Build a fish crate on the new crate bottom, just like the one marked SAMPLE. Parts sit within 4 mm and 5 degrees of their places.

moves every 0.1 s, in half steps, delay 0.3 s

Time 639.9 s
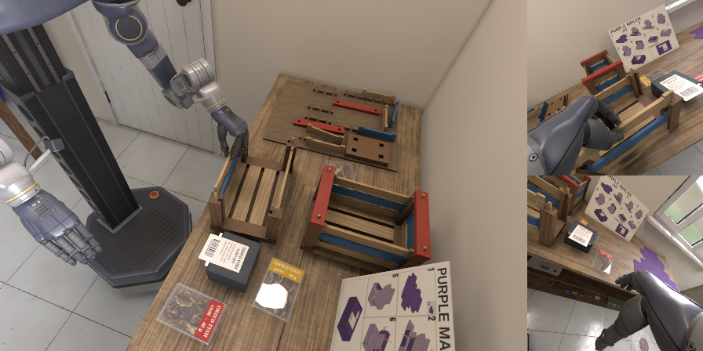C552 R405658328500600500582500443096t515488623i521606624m504606625r487607622l472604602e332664344 L485662399496596471407507537003t515463625i522444626m505445626r488449622l472449610e433667475

L498540501e445516488
L498532501e456510487
L498518501e473506492
Le492502497
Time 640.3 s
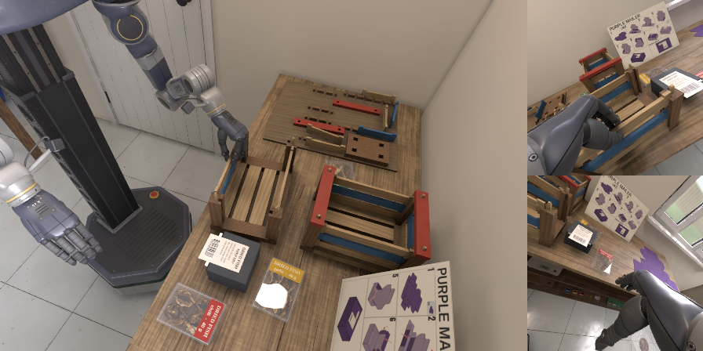C552 R405658328500600500582500443096t515488623i521606624m504606625r487607622l472604602e332664344 L485669399496596471407507537003t515463625i522444626m505445626r488449622l472449610e425669473

hold
hold
Lt500490497i499508497r500502499
Lt499500500i500501500m500501500r500501500
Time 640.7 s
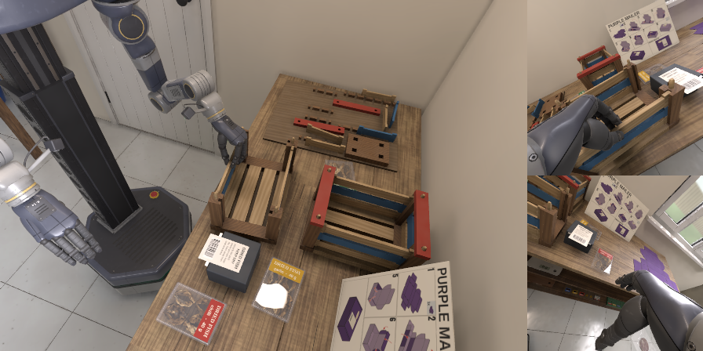C552 R405658328500600500582500443096t515488623i521606624m504606625r487607622l472604602e332664344 L485671399496596471407507537003t515463625i522444626m504445626r488449622l472449610e421670472

Lt500501500i500498500m500498500r500498500l500498500
Lt500502500i500497500m500496500r500497500l500497500
Lt500503500i500496500m500495500r500496500l500495500
Lt500506499i500493500m500493500r501493499l500490500
Lt500504499i499495499m500495500r500493499l500492500
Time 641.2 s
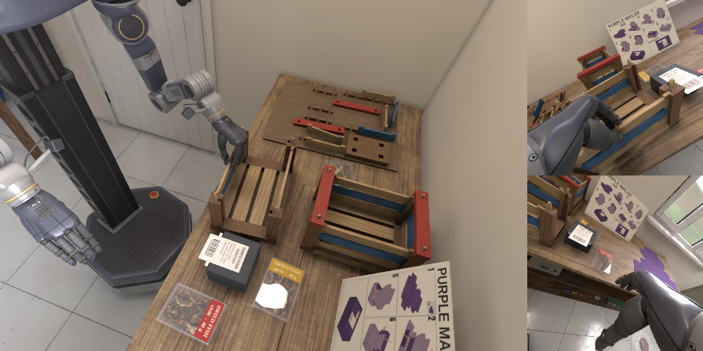C552 R405658328500600500582500443096t515488623i521606624m504606625r487607622l472604602e332664344 L485671399496596471407507537007t515465626i522443627m504445626r488448623l472448610e421670472

Lt500501499i499498499m500497500r500492499l500494500
Lr499495500l500496500
Li500501500
Li500501500
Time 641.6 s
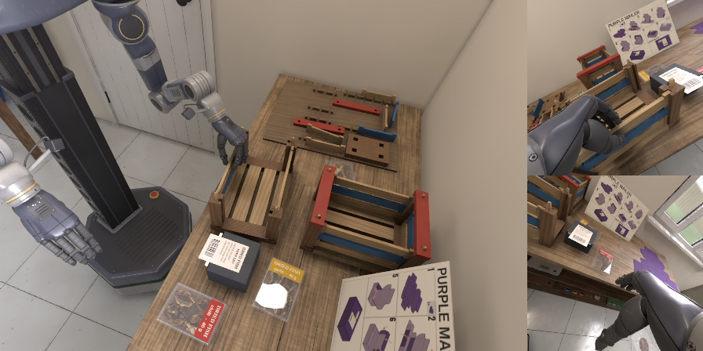C552 R405658328500600500582500443096t515488623i521606624m504606625r487607622l472604602e332664344 L485671399496596471407507537017t515470625i522437626m504438626r488441621l472439610e421670472

hold
hold
L499472503
L501444504
L511428511500494500500
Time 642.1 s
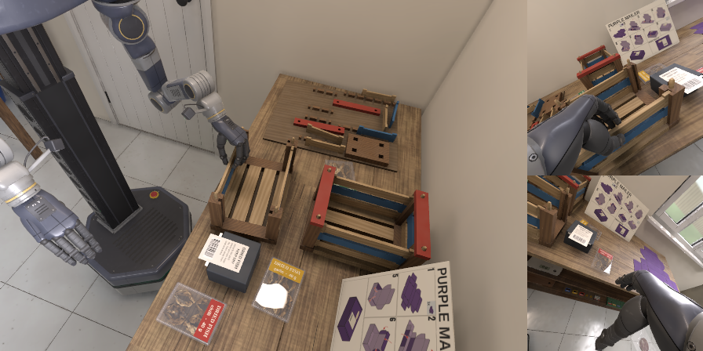C552 R405658328500600500582500443096t515488623i521606624m504606625r487607622l472604602e332664344 L485671399496596471407507537016t515469625i521438625m504438626r487437622l472436610e421670472

L528426521500488500500e599460521
L557446540500476500500e574466518
L581476558500466500500e543476515
L593494566500460500500e525484514
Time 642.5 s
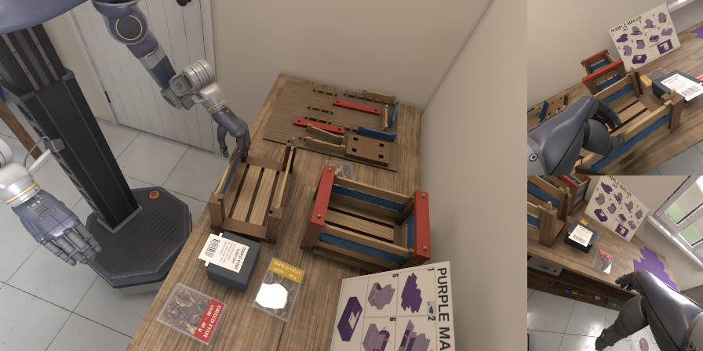C552 R405658328500600500582500443096t515488623i521606624m504606625r487607622l472604602e332664344 L487659400497596471406507534016t515469625i521438625m504438626r487437622l472435610e440664477

L599500568500458500500i500499500l500499500e522484511
L599502570501458502500e525482507
L599504570503458501500e528478506
L599504568502458499500e533476506
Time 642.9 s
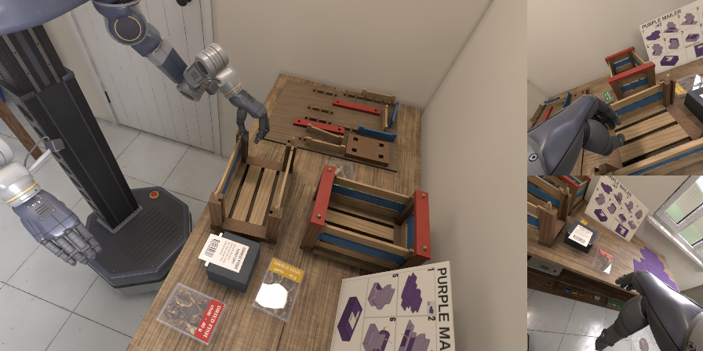C552 R405657328500600500582500443096t515488623i521606624m504606625r487607622l472604602e332664343 L506654412504596472401507508016t515469625i521438625m504438626r487437622l472435610e448659480

L598502566502458499500t500501500m500499500r500499500e536474503
L599502568500458500500e539470500
L599502568500456500500e542466496
L599502568502456499500e546462492
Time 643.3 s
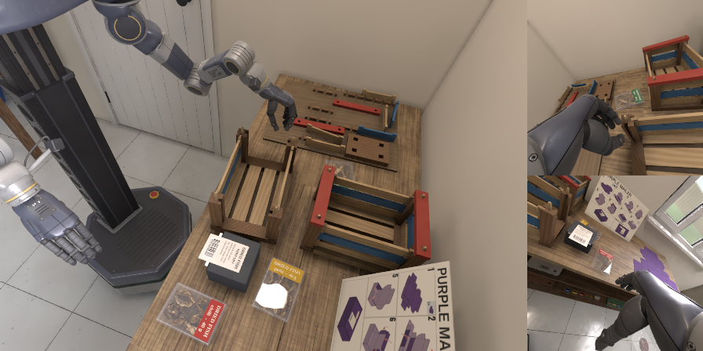C552 R405658328500600500582500443096t515488623i521606624m504606625r487607622l472604602e332664344 L529655428511596475403505477016t515469625i521437625m504438626r487437622l472435610e455654481

L600502565502458499500i500499500e549456487
L598504566502458499500e549450482
L595508565502458499500e549446478
L586524558500464500500
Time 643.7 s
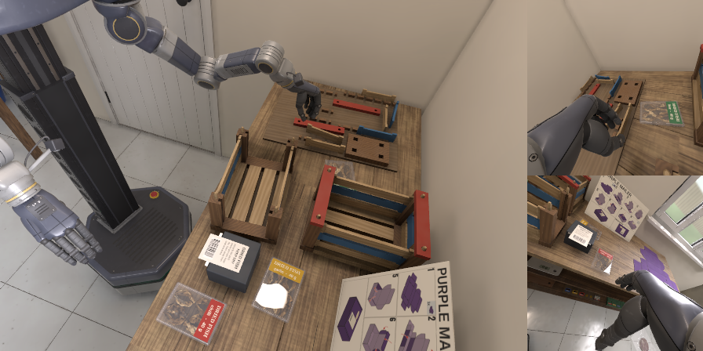C552 R405658328500600500582500443096t515488623i521606624m504606625r487607622l472604602e332664344 L551656443518596480415504447018t515470625i521437625m504437626r487436622l472435610e465645479

L571540549499470498500t500501500r500499500l500499500
L550556534501478497500
L530568520502486499500
L512570508502492499500
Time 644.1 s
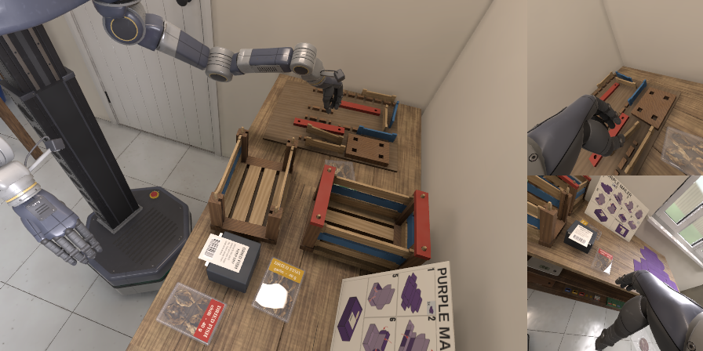C552 R405657328500600500582500443096t515488623i521606624m504606625r487607622l472604602e332664344 L572660456521597485434503425018t515470624i521436626m504437626r487436622l472435610e474635474

L501566504
L498560501
L497550499
L497528499
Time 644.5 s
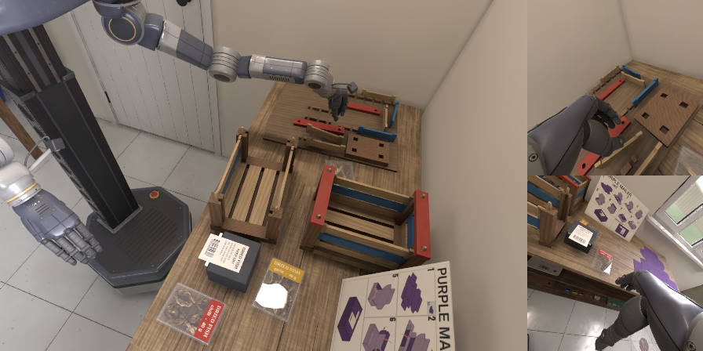C552 R405657328500600500582500443096t515488623i521606624m504606625r487607622l472604602e332664344 L578674460523597488442504419019t515470625i521436626m504437626r487435622l472434610e475635469

hold
hold
hold
hold
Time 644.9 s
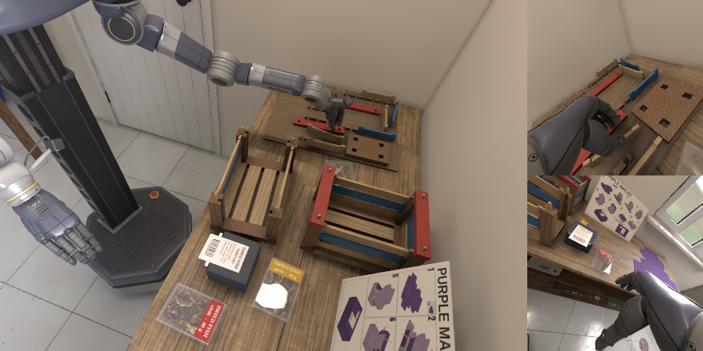C552 R405657328500600500582500443096t515488623i521606624m504606625r487607622l472604602e332664344 L578683460523597488442504419019t515471625i521436626m504437626r487435622l472434610e474637468

hold
hold
L497496499
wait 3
L496520500
L496544500
L496552500
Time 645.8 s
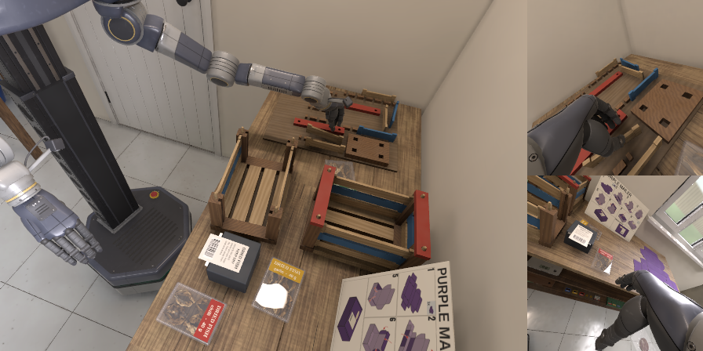C552 R405657328500600500582500443096t515488623i521606624m504606625r487607622l472604602e332664344 L578683460523597488442504419019t515471625i521436626m504437626r487435622l472434610e474637468

L498542501t500495500i500505500m500505500r500504500l501505500
L498524501t500494500m500506500r500505500l501506500
L497508499i500506500m500506500r500505500l500506500
Lt500495500i500506500m500506499r500505500l500506500
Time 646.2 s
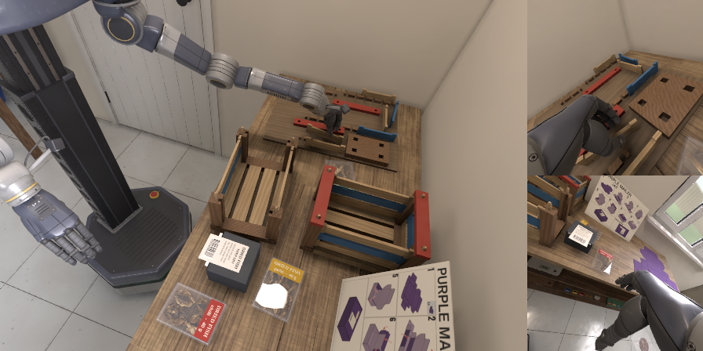C552 R405657328500600500582500443096t515488623i521606624m504606625r487607622l472604602e332664344 L578692460523597488442504419019t515470625i521436626m504437626r487435622l472434610e474638466

Lt500495500i500506500m500506500r500505500l500506500
Lt500499500i500501500m500506500r500505500l500506500
Lt500495498i499503498m500501499r500508500l500506500
Lt501488496i499506498m500501498r500506500
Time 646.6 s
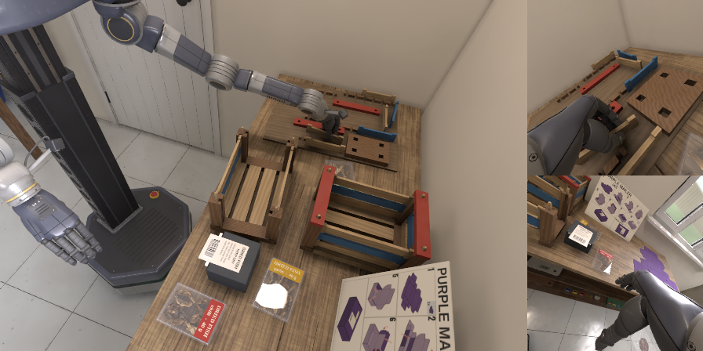C552 R405657328500600500582500443096t515488623i521606624m504606625r487607622l472604602e332664344 L578695460523597488442504419006t515465625i521443626m504444626r487442622l472441610e474638465

Lt501482493i499509496m500502497
L498492501t501482493i500510496m500504497r501503499
L496470501i499511496m500505498r501504498
L493444505t501484494e498496522
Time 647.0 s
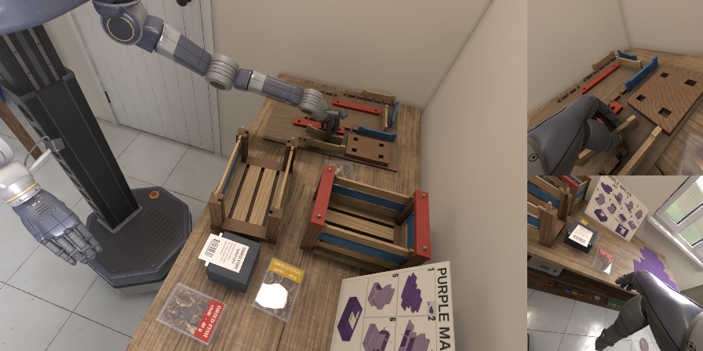C552 R405658328500600500582500443096t515488623i521606624m504606625r487607622l472604602e332664344 L578695460523597488442504419004t516464624i521444626m504445625r487449622l472448610e474638465

L482426514500496500500e494500533
L467416526500492500500i500512496m500504498r500502499e487506538
L449418544498486501500e479514543
L435422558498482501500e473518545
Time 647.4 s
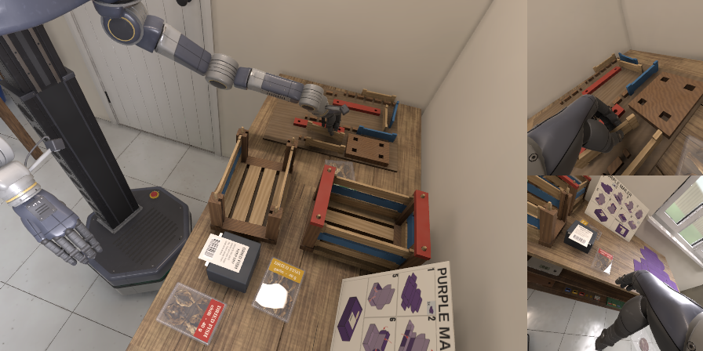C552 R405658328500600500582500443096t515488623i521606624m504606625r487607622l472604602e332664344 L577686461524596488442504419003t516462624i520443626m504446625r488450622l472449610e473638470

L427426564498480501500e472518544
L425428565499478503500e475514540
L425430565499478503500e480508536
L425428565497480503500
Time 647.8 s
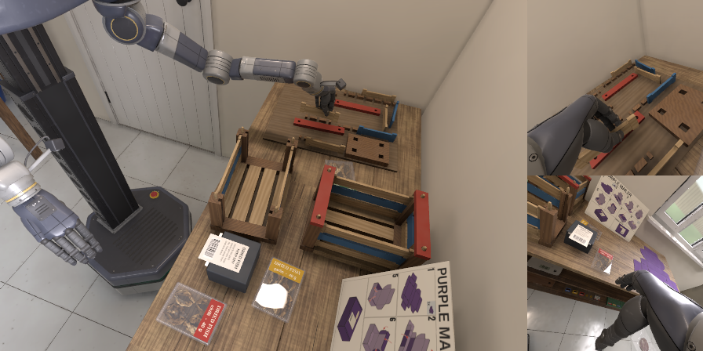C552 R405657328500600500582500443096t515488623i521606624m504606625r487607622l472604602e332664344 L565669471525596490451504413003t516463624i521444626m504446625r487450622l472449610e467642480

L426428567496480501500
L426428567498478501500
L426428567499478503500t499484494
L428432563499480503500e493480535
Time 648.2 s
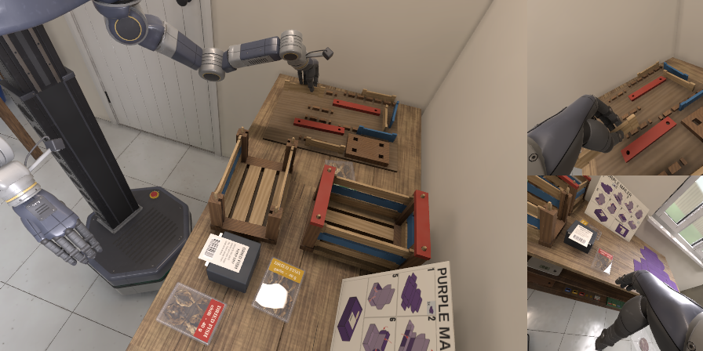C552 R405657328500600500582500443096t515488623i521606624m504606625r487607622l472604602e332664344 L549653485526596492466502406003t516463624i521444626m504446625r487450622l472449610e462644488

L443450551498484501500e492486527
L458470536498488501500e500508489
L466478529500490500500e515530436
L467482526501490502500e518532417
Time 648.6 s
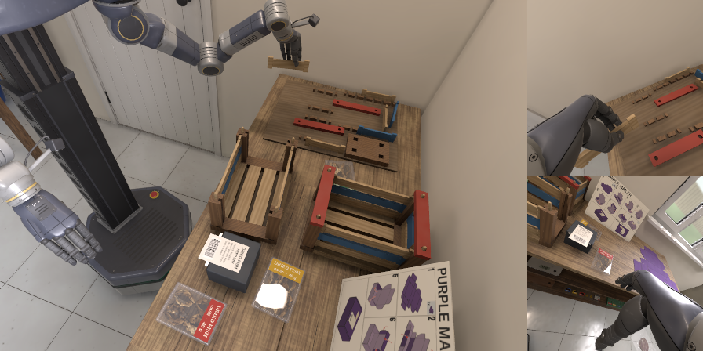C552 R405657328500600500582500443096t515488623i521606624m504606625r487607622l472604602e332664344 L534639499526596495480500402003t516463624i521444626m504446625r487449622l472449610e460642494

L468502523499490503500e505524442
L477528518e485528474
L487536512
L495518504502498499500
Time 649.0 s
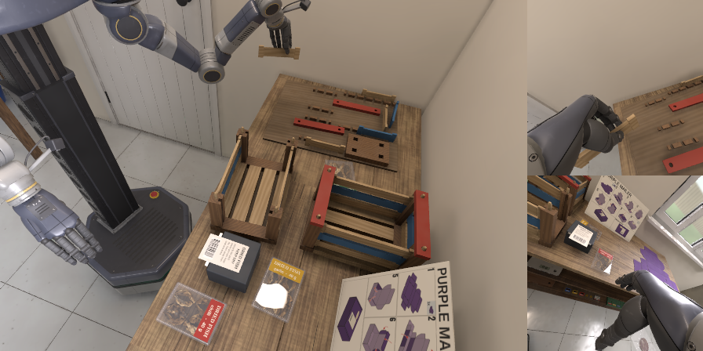C552 R405658328500600500582500443096t515488623i521606624m504606625r487607622l472604602e332664344 L527635505526596496488499401003t516463624i521444626m504446625r487449622l472449610e462647482

hold
L499498498
hold
B501498499
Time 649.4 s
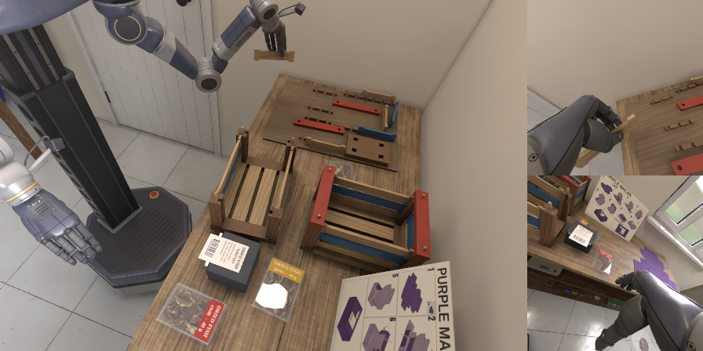C552 R405657328500600500582500443096t515488623i521606624m504606625r487607622l472604602e332664344 L525640508527596497490499401003t516463624i521444626m504446625r487449622l472449610e459651480

B503492497
B507484494
B511476491
B514468488
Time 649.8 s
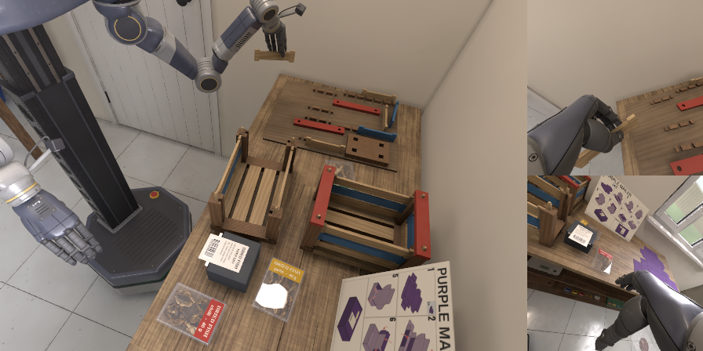C552 R405657327500600500582500443096t515488623i521606624m504606625r487607622l472604602e331664342 L525640507526596497490499401003t516463624i521444626m504446625r487449622l472449610e459651478

B517460486
B520454484
L496498500 B522449481
B523444479
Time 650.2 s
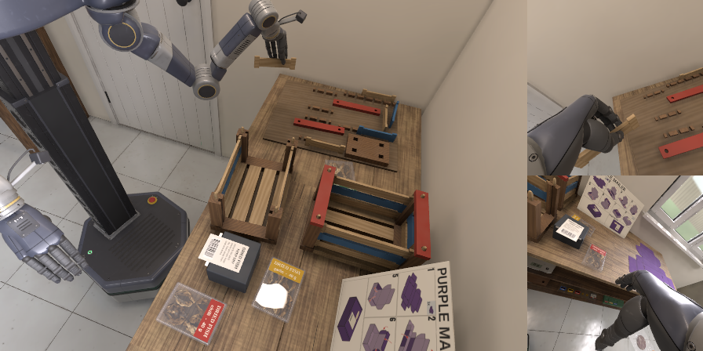C552 R399657313500600500580500441096t515488623i521606624m504606625r487607622l472604602e325664329 L525640489526596496487499401003t516463624i521444626m504446625r487449622l472449610e458651460

B525440478
L496496500500500500500t498484494i499512495r501503499 B526438478
B526437477
B526437477
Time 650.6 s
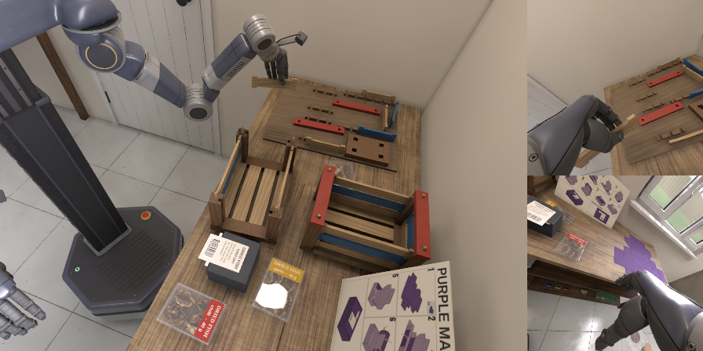C552 R387657287500600500577500436096t515488623i521606624m504606625r487607622l472604602e314664306 L523641455526596494481499402003t516463624i521444626m504446625r487449622l472449610e454651429

B526438477
B525441478
B524444480
B522448481
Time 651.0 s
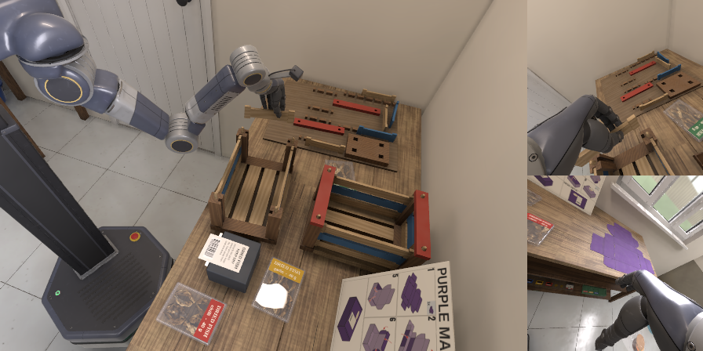C552 R371658256500600500572500431096t515488623i521606624m504606625r487607622l472604602e299664281 L518640414525596493474499403003t515463624i521444626m504446625r487449622l472449610e447651393

B520454483
B517460485
B514467488
B511475491
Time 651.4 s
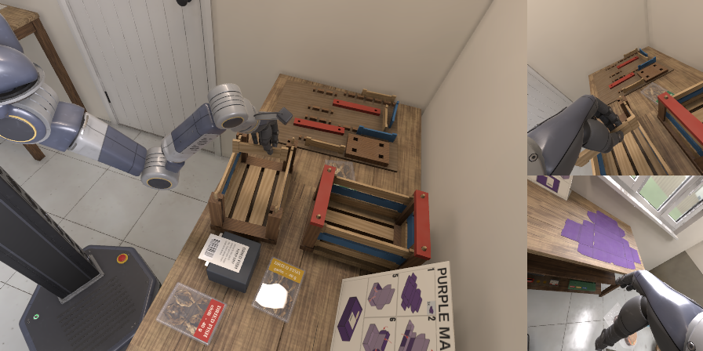C552 R355658230500600500568500426096t515488623i521606624m504606625r487607622l472604602e285664260 L511640378525596491468500405003t515463624i521444626m504446625r487449622l472449610e440651364

B507484494
B504492497
hold
hold
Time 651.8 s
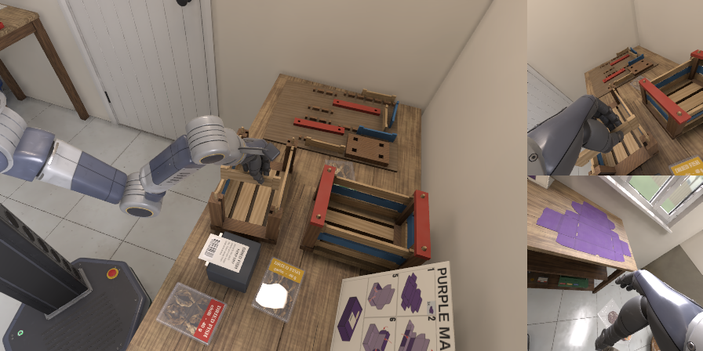C552 R345658216500600500565500424096t515488623i521606624m504606625r487607622l472604602e278664250 L506640359525596491465500406003t515463624i521444626m504446625r487449622l472449610e436651350

hold
hold
hold
L485516491
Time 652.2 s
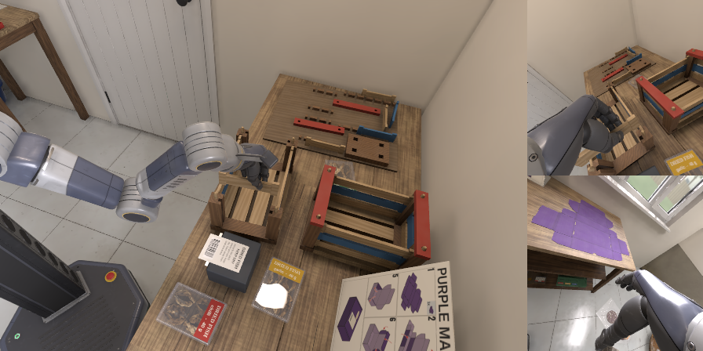C552 R345657216500600500565500424096t515488623i521606624m504606625r487607622l472604602e278664250 L507640358525596490465499406003t515463624i521444626m504446625r487449622l472449610e436651349

L477534486
L481546490
L492544497
L497528499
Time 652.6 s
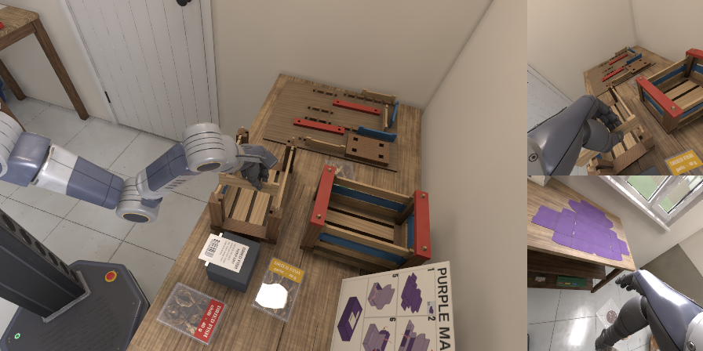C552 R344658215500600500565500424096t515488623i521606624m504606625r487607622l472604602e278664250 L505643357524596490465499406003t515463624i521444626m504446625r487449622l472449610e433654348

hold
hold
hold
hold
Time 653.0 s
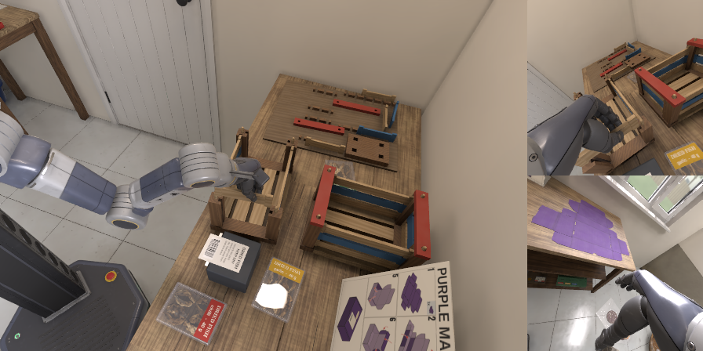C552 R344657215500600500565500424096t515488623i521606624m504606625r487607622l472604602e278664250 L504651356525596490465499406003t515463624i521444626m504446625r487449622l472449610e428657347

L500514504504502499500
L502530506508502499500
L503534503510502498500
L503530503509502496500
L501520502m501503499r501504498
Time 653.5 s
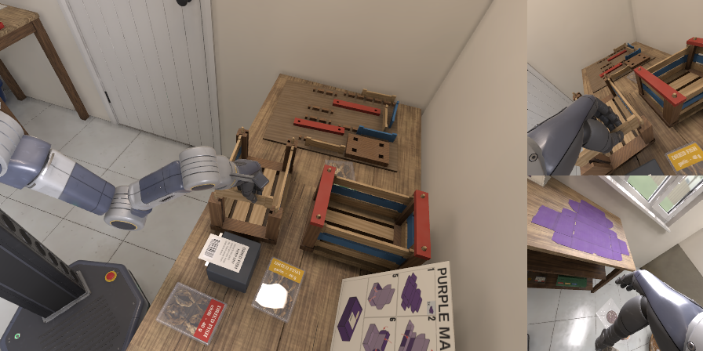C552 R344658215500600500565500424096t515488623i521606624m504606625r487607622l472604602e278664250 L504654357525597493464502407003t515463624i521444626m504446625r487449622l472449610e426659347

L498510501
L498506501
L498508501
L498510501
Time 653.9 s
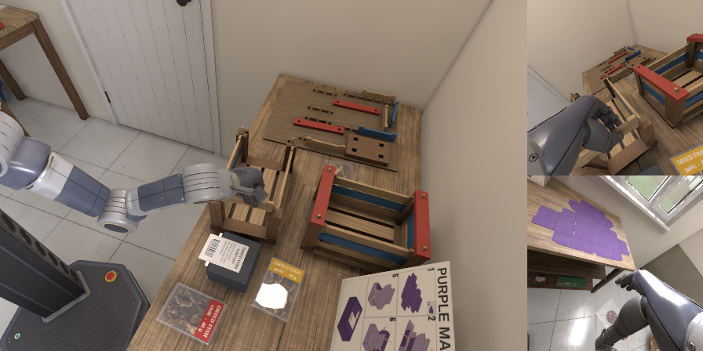C552 R344657215500600500565500424096t515488623i521606624m504606625r487607622l472604602e278664250 L505659357526596497463507407003t515463624i521444626m504446625r488449622l472449610e422661347

L498510501
hold
hold
hold
